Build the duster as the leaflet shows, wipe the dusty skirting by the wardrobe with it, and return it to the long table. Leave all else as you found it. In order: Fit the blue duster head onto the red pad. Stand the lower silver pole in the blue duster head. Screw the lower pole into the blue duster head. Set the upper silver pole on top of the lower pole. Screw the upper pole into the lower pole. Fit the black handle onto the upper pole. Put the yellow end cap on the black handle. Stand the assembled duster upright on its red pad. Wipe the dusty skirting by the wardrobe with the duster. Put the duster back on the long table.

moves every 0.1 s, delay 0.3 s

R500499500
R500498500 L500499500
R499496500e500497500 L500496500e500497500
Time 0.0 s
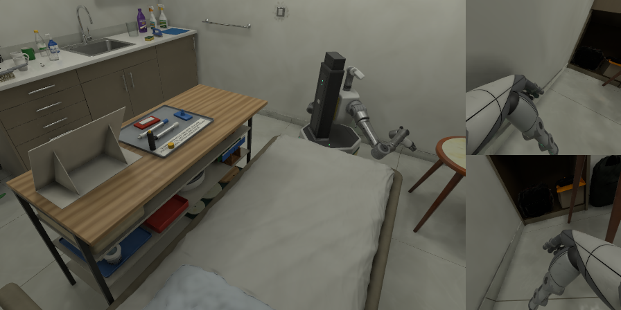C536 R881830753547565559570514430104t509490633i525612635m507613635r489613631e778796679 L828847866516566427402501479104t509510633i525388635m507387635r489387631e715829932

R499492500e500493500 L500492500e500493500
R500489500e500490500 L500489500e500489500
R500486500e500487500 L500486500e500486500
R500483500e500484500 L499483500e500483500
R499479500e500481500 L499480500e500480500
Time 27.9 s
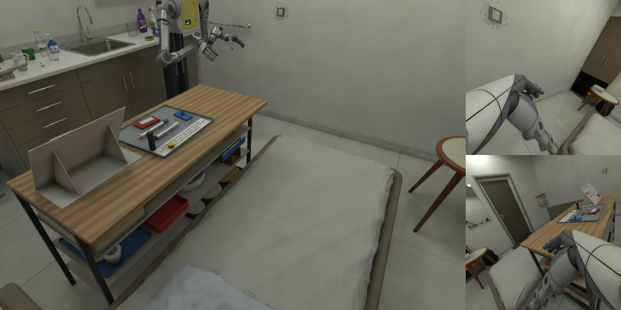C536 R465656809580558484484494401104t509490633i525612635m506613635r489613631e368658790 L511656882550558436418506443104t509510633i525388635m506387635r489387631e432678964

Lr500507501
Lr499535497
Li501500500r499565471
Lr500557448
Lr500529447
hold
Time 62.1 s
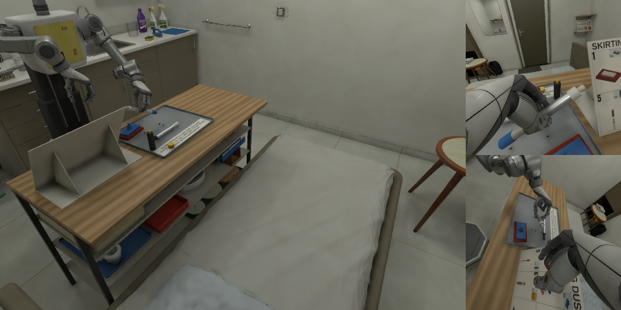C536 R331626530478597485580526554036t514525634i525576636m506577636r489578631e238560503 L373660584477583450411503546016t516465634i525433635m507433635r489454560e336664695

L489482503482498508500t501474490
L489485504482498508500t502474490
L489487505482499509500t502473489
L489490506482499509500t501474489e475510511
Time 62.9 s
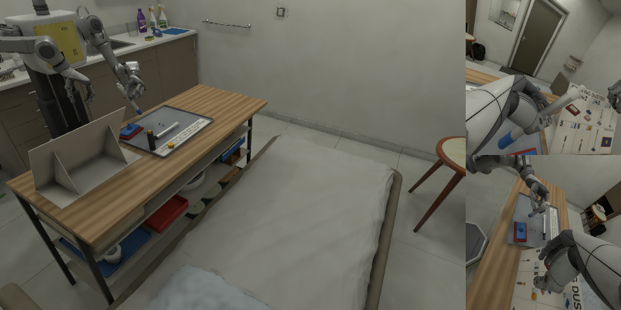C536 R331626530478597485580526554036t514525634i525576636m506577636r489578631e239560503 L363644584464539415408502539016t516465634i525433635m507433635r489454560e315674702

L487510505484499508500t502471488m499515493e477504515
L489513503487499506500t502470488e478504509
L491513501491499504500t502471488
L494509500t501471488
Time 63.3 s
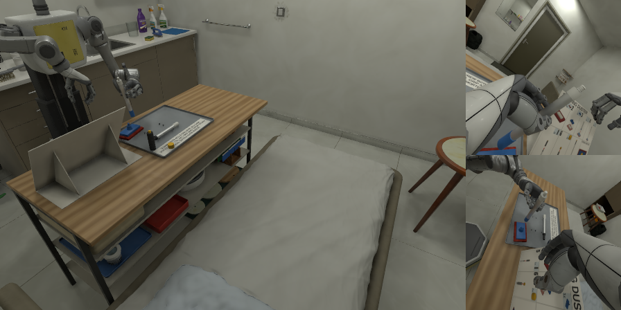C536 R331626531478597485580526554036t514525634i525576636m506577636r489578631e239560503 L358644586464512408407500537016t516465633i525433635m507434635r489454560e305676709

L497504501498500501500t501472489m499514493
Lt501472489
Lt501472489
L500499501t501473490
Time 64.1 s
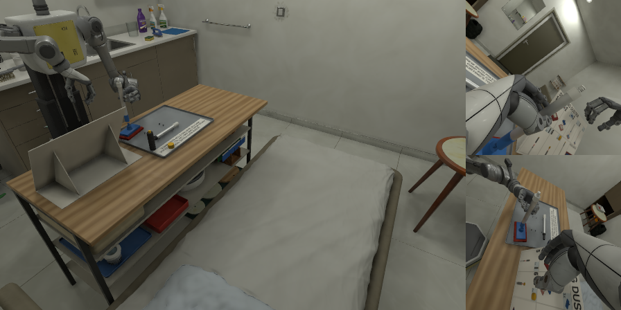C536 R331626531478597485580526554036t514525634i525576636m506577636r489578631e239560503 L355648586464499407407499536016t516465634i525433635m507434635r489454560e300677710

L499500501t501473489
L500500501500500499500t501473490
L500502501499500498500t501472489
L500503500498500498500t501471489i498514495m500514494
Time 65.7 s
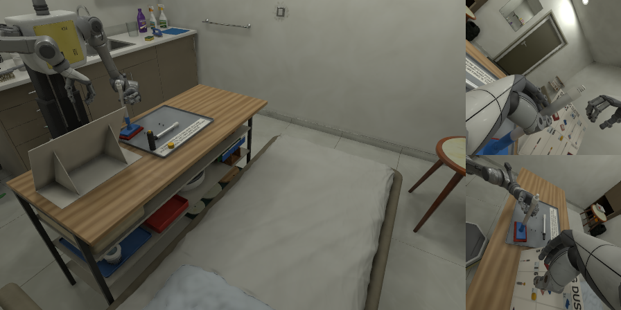C536 R331626531478597485580526554036t514525634i525576636m506577636r489578631e239560503 L356651586464499407407503536016t516465634i526433635m506434635r489454560e301676712

Lt500471488
L500501501499501500500t500472488
L500502501499502501500t500472488
L501503501500504500500t500472489
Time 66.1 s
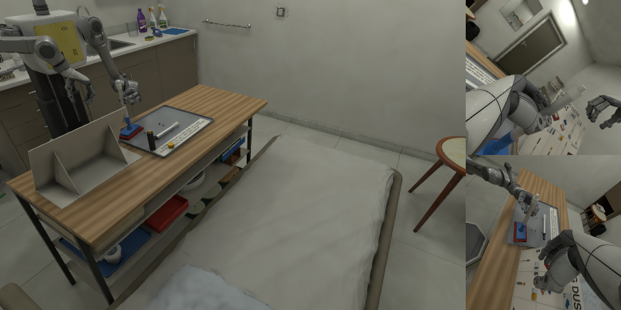C536 R331626531478597485580526554036t514525634i525576636m506577636r489578631e239560503 L356651586464499407407503536016t516465634i526433635m506434635r489454560e301676712

L501503501500504500500t500471489
L501503502500504500500t500470488i498515495
L500503502t500470488
Lt500471488
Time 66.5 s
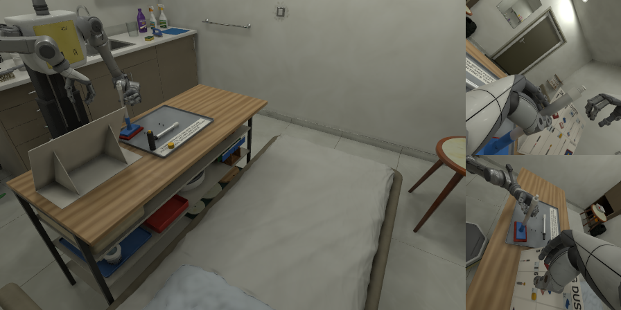C536 R331626531478597485580526554036t514525634i525576636m506577636r489578631e239560503 L356652586460498408408502540016t516465634i526433635m506434635r489454560e307675715

Lt500472489
Lt500473489i497514495m500514494
Lt499473490
R500498502500499500500 Lt499480493i498510497m499510496
R500494503500496500500 Lt500493498i500504499m499504499
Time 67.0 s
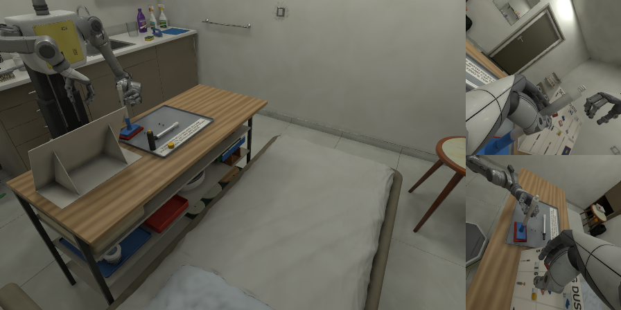C536 R331626531478597485580526554036t514525634i525576636m506577636r489578631e239560503 L356652586458498409409502542016t516465634i526433635m507434635r489454560e310674716

R501489504500491500500 Lt500501500i501500500m499500500
R502483509500484500500 Li500499500m500499500
R504479514500478501500 L500502502
R506478521499474500500e522493505 L501501505501500499500t500500499i499499500m500499500
R508480526500472500500e528492507 L502502508504499499500t500502499i500497499m500497499
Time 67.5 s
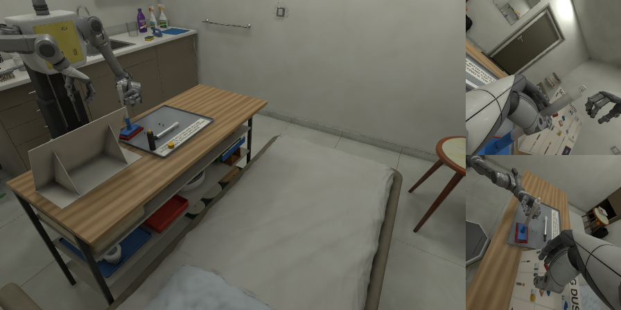C536 R332624531480597483575526561036t514525634i525576636m506577636r489578631e240559503 L356653586458498409409502542019t516467634i527432636m507432635r489454560e310674716

R509484529500471500500e532496508 L504508514508497498500t499507500i500494500m500493500r500501503
R510489530500472501500 L505516518512496496500t499508501i500493500m500493500r500501506
R510493531500472501500 L505524517515495495500i499495500r500501506
R511495531500472500500 L503530513517494495500t500498501i499503500m500502500r500502508
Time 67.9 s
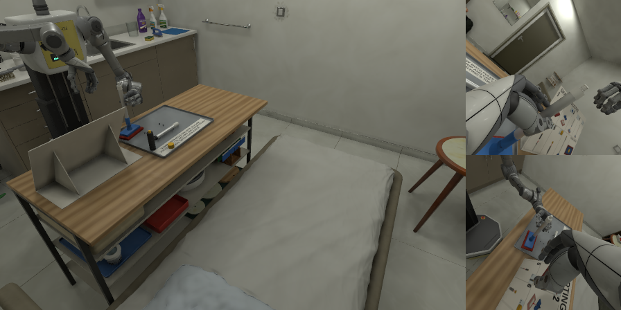C536 R335615540488597477546526585036t514525634i525576636m506577636r489578631e250556505 L357654588459502409409501541023t516468633i527430635m507430635r489454560e308674718

R511497531500472500500 L500535508518494495500t501493500i499508500m500507500r500502506
R511498531500472500500 L499536505519494494500t502490500i500511500m500510500
R511500531500472500500e535504516 L498537502519494494500t501495500i500505500m500505500
R511501531500471500500e536503518 L497536501518494495500t501496500i500505500m500505500e488504486
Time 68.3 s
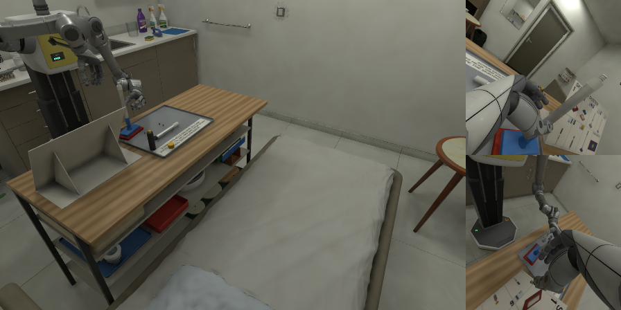C536 R341613552498596474508526596036t514525634i525576636m506577636r489578631e264558509 L359666594467525409406500534031t515473634i526426635m507426635r489456569e300676718

R510502531500472500500 L497532500514495496500t501497500m500503500e497501493
R511504531500472500500 L498527500511497497500t500493498i499504499m500504499r500500499e503500498
R511505531500472500500 L499520500506498498500t500499500i500501500m500501500r500499500e505499500
R511507530500473500500 L500513500t500498500i500501500m500501500r500499500e505499502
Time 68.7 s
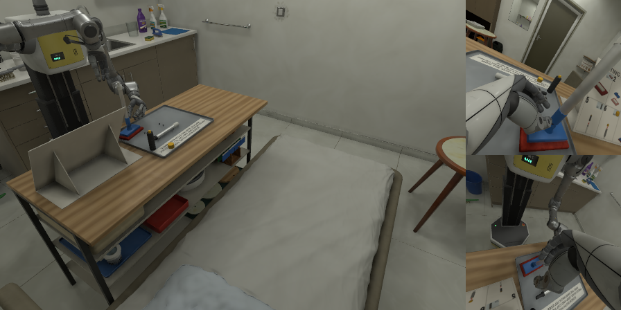C536 R346613565509596475468526591036t514525634i525576636m506577636r489578631e279559516 L359683595478551417403499526015t516466634i526435636m507434635r489457571e294677713

R511512529500477500500 L499509501501500500500t501489497i499506498m500505498r500500498
R510517526500482500500 L499509501t502479492i498510496m499509497r500500497
R508522519500489500500 L499509501t499503501i500497501m499498502r500501501
R505525512500495500500
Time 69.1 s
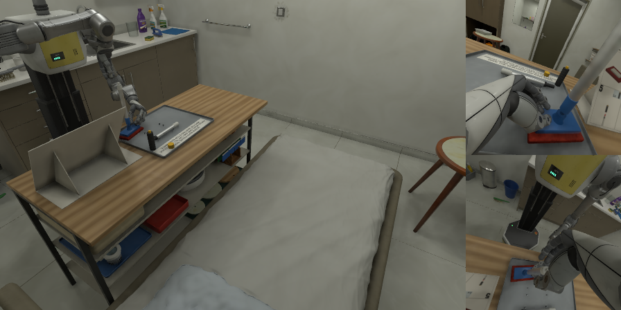C536 R351616578517597481434526571036t514525634i525576636m506577636r489578631e292563525 L359689595482557420403501523008t517462634i525438635m507438634r489456571e296677714

R502525506 Lm499496503r500500502
R500521501 Li501499500m499496503
R500515500
R500510500 Lm498496503
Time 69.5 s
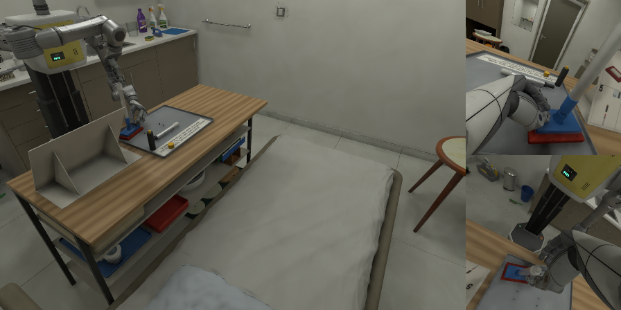C536 R354626585519597483425526561036t514525634i525576636m506577636r489578631e298570530 L359689595482557420403501523007t517460634i525437636m508438634r489457571e296677714

R500504500 Lm498496504
Lm498495504
Lm498495504
hold
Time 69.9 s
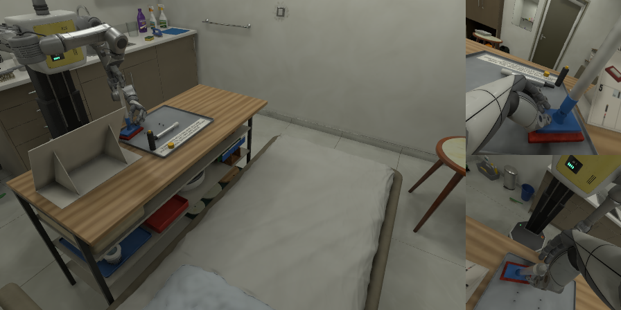C536 R355632585520597483425526561036t514525634i525576636m506577636r489578631e298573530 L359689595482557420403501523009t516462634i526437635m508438634r489457571e296677714

Lm498494504
Lm498494504
R500500499 Lm498493504
R501500499
hold
Lm498492504
hold
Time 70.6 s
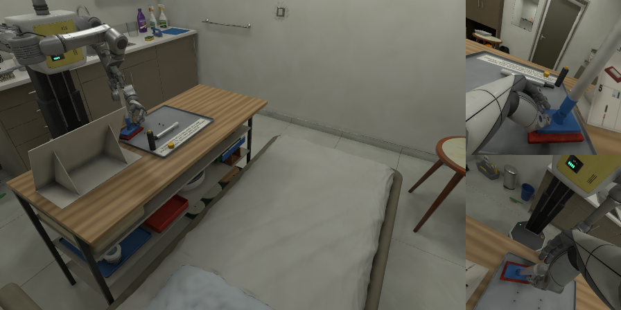C536 R355632585520597483425526561036t514525634i525576636m506577636r489578631e298573530 L359689595482556420403502523009t516462634i526437635m507438635r489457571e296677714

hold
Rt501504500i500496500m500496500r500496500 Lm498491505
Rt501507500i500492500m500492500r500493500
Rt501507500i500494500m500494500r500490500
Ri500494500m500494500r500495500
Rt500504499i500497499m500498499r500495500 Lm498490505
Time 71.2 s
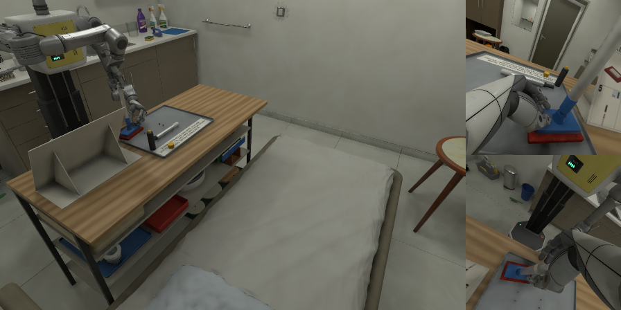C536 R355632585520597483425526561028t515528634i525572636m506573636r489574631e298573530 L359689595482556420403502523009t516462634i526437635m506438635r489457571e296677714

Rt502519494i499490497m500495498r500496500
Rt504535485i498481492m500491495
Rt505543478i497476489m500489495 Lm499489505
R499500501500506500500t505541479i496475489e499496499
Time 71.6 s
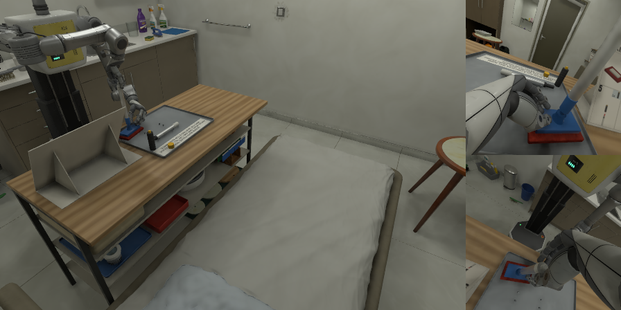C536 R355632585520597483425526561020t516532634i525568635m506567635r489566631e298573530 L359689595482556420403502523009t516462634i526437635m506438635r489457571e296677714

R499499501500518500500t505542479i495474489m499488496r500498500
R500500501500534499500t505540480i497475490 Lm499488505
R501500502500548499500t504538482i500476491m500490496
R502500502500558500500t503534485i499479492m501492496e482492484
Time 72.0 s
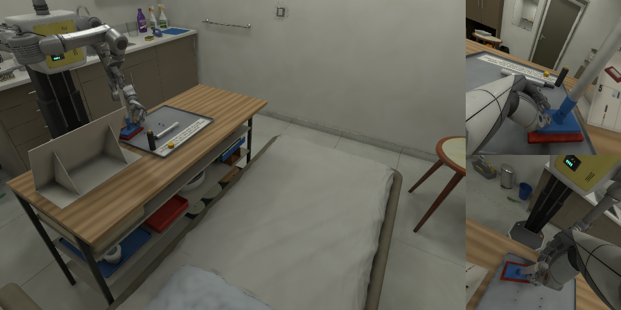C536 R355632585517597481433526569017t516534634i522568635m506566634r489564631e297572529 L359689595482556420403501523009t516462634i526437635m507438635r489457571e296677714

R502500501500561500500t502528489i497484494m501494497 Lm498488506
R502500501500561499500t501524491i498486495m500495498 Lm498487506
R502500500500561499500t501521493i498488496m500496499
R502500500500561499500t501519494
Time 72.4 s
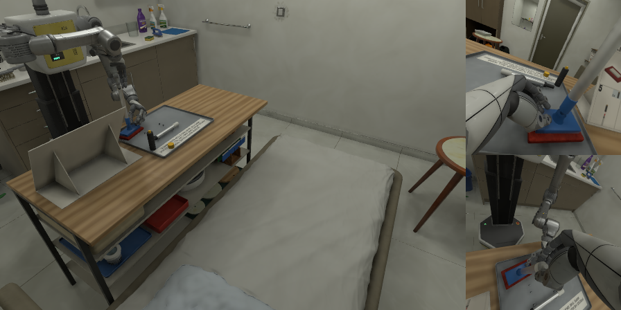C536 R355632585499596473500527596016t516534634i525567635m506566634r489563631e290569522 L359689595482557420403501523009t516462634i526437635m507437635r489457571e296677714

R501500500500561499500t501519494
R501500499500562499500t501520493 Lm499487506
R501500499500561500500t501521493i499487496e501497501 Lm499486506
R500500499500562500500t501524492i498486495m500495498
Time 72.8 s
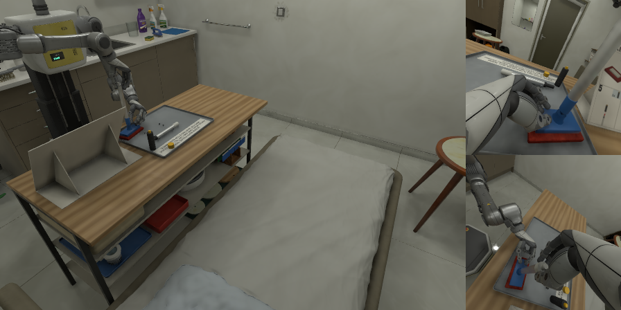C536 R355632584479596483575527561017t516533634i525567635m506566635r489563631e283565518 L359689595482557420403501523010t516462634i526437635m507437635r489457571e296677714

R500500499499562499500t501526490i498484494m500494497
R499501499499561499500t501525490e518497515
R499501499499561500500t501525491 Lm498485506
R499500500500561501500t501525490
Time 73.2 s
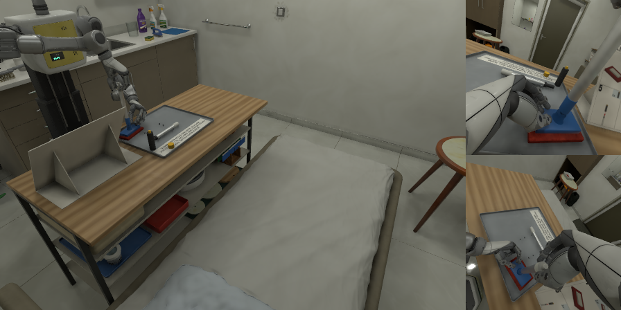C536 R355632584474597505594526480017t516534634i525567635m506566635r489563631e285565519 L359689595482557420403501523010t516462634i526437635m507437635r489457571e296677714

R498500500500562501500t501527490i497483494m500493498e523497521
R498500500499555501500t500514496i498491498m500496499
R498500500499543501500t500499500i500499500m500499500
R499500501499528501500i500501500m500501500r500501500
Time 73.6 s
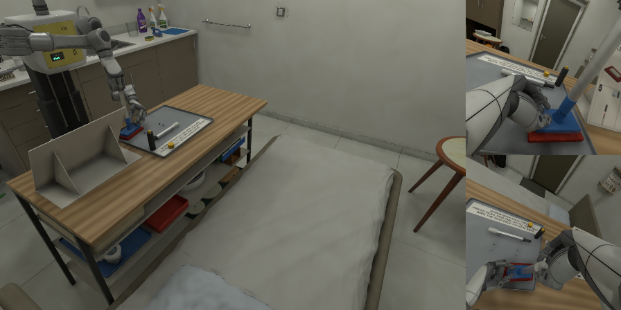C536 R355632584488596524545526415017t516534634i526567635m506566634r489563631e293564526 L359689595482557420403501523010t516462634i526437635m507437635r489457571e296677714

R500500501500513501500
R500500501500504500500t500500499i500501500m500501500r500502500 Lm499485507
Rt500499500m500501500r500502500
Rt499495500i500505500m500505500r500506500
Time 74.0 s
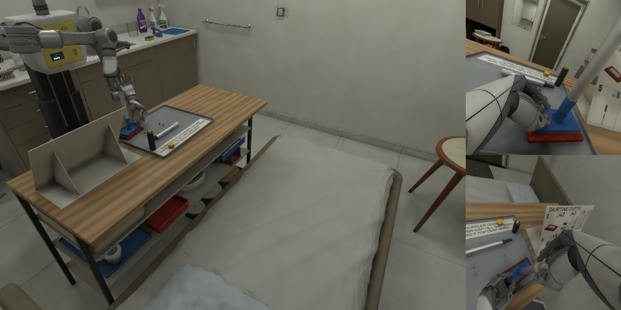C536 R355632584499597526504526403020t516532634i526569636m506568635r489563631e297563530 L359689595482557420403501523010t516462634i526437635m507437635r489457571e296677714

R500501500500499501500t499494500i499507499m500508500r500510500
R501501500500490501500t499495500i498507499m500508500r500510500 Lm498484506
R502500499500478500500i499503500m500503500
R502500499500462500500i500500501r500503500e488499488
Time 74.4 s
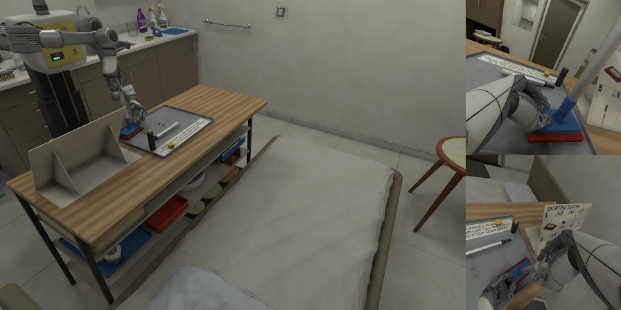C536 R355632585499597526504526403029t515528634i526574635m506573635r489570631e298563531 L359689595482557420403501523010t516462634i526437635m507437636r489457571e296677714

R502500500500448500500
R502500501501441500500
R501500502501439500500e478502481
R501500502501439499500
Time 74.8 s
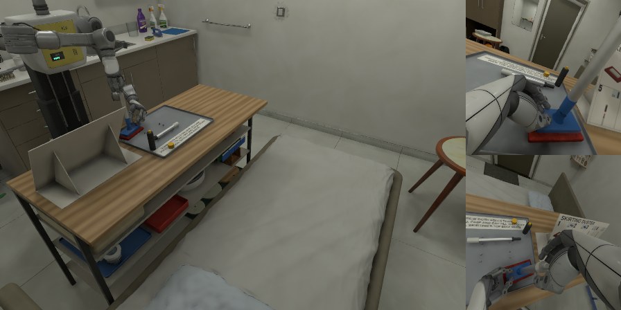C536 R355632584486597521550526418035t514526634i525576636m506576635r489576631e293563526 L359689595482556420403501523010t516462634i526437635m507437636r489457571e296677714

R501499503501439499500
R501499503501439500500
R500500502501439500500e490498493
R499500502501439500500 Lm498484505
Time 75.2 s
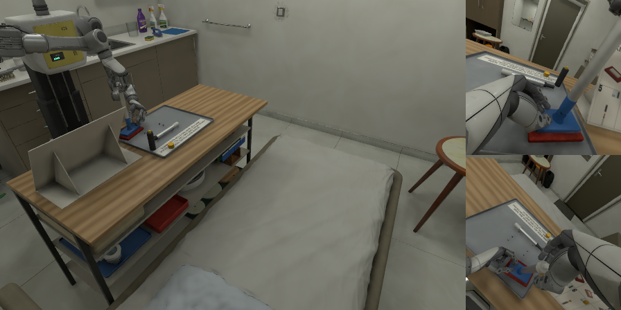C536 R355632585474596502596526487034t514526634i525576636m506576635r489576631e285565520 L359689595482557420403501523010t516462634i526437635m507436636r489457571e296677714

R499500502501440500500
R499500502501440500500
R499500502501439500500
R498499502501439501500
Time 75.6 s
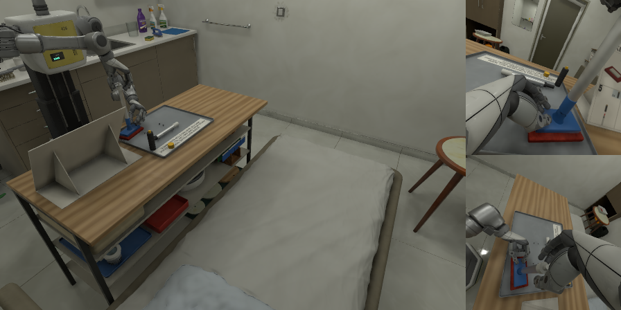C536 R355632585481596481570527566034t514526634i525576636m506576635r489576631e283564519 L359689595482557420403501523010t516462634i526437635m507436635r489457571e296677714

R497499501500439501500
R497500501500439501500e521509517 Lm498485506
R498500500500439501500
R498500499500439502500
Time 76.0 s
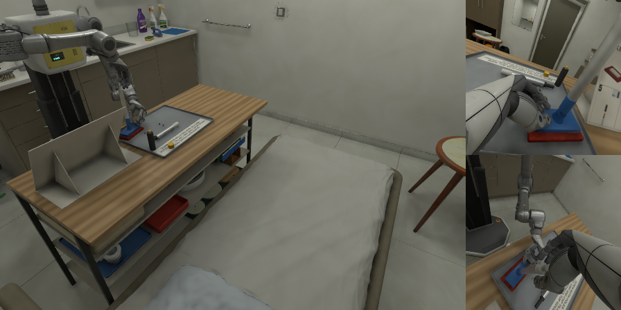C536 R355632585503596473494527596034t514525634i525576636m506576635r489576631e290569522 L359689595482557420403501523010t516462634i526437635m507436635r489457571e296677714

R498500499499439502500e521504521
R498500498499439501500
R499500498499440500500i500497500r500499500e513488516
R500500498499440500500t501504501i500494500m501497501r500495500e511474516 Lm498485507
